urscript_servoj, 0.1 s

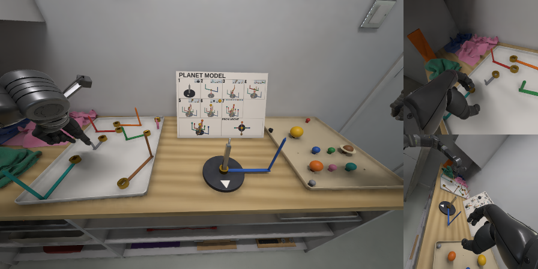R joints 16 103 31 73 146 -94 -55, 433 -466 1044, 16 27 -95, 47 82 31, 42, tips 15 18 124, 24 75 125, 6 75 125, -10 40 66, -21 39 60. L joints 137 52 -111 99 69 -92 114, 617 347 877, 21 -9 -97, -40 -92 0, 42, tips 15 -18 124, 24 -75 125, 6 -75 125, -10 -40 66, -22 -39 60. Torso joints 101. Base. Head -6 20. Camera 244 -10 1173, 78 -9 -61, -9 -100 3
servoj([0.2740, 1.7961, 0.5495, 1.2751, 2.5551, -1.6492, -0.9516]) # right
rq_move(143) # right
set_thumb([0.015, 0.018, 0.124]) # right
set_index([0.024, 0.075, 0.125]) # right
set_middle([0.006, 0.075, 0.125]) # right
set_ring([-0.010, 0.040, 0.066]) # right
set_little([-0.021, 0.039, 0.060]) # right
servoj([2.3937, 0.9122, -1.9293, 1.7274, 1.2054, -1.6131, 1.9821]) # left
rq_move(143) # left
set_thumb([0.015, -0.018, 0.124]) # left
set_index([0.024, -0.075, 0.125]) # left
set_middle([0.006, -0.075, 0.125]) # left
set_ring([-0.010, -0.040, 0.066]) # left
set_little([-0.022, -0.039, 0.060]) # left
set_torso([0.101])
set_base([0.000, 0.000, 0.0000])
set_head([-0.0982, 0.3518])

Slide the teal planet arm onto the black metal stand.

servoj([0.2717, 1.7951, 0.5483, 1.2762, 2.5545, -1.6477, -0.9528]) # right
rq_move(144) # right
set_ring([-0.010, 0.040, 0.067]) # right
servoj([2.3497, 0.9275, -1.9605, 1.6150, 1.1706, -1.6221, 2.0082]) # left
rq_move(142) # left
set_middle([0.006, -0.076, 0.125]) # left
set_torso([0.102])
set_base([0.000, 0.000, -0.0006])
